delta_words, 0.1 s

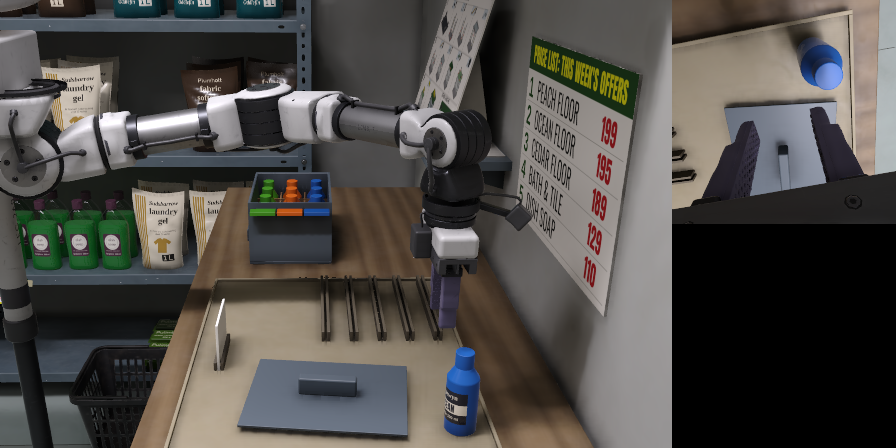R 141 423 841, -1 100 0, 8 1 -100, 42. Base. Camera 587, 0 34 94, 100 -1 0

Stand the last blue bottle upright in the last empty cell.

R right 17 down 1 near 33 cw 2 tipright 1
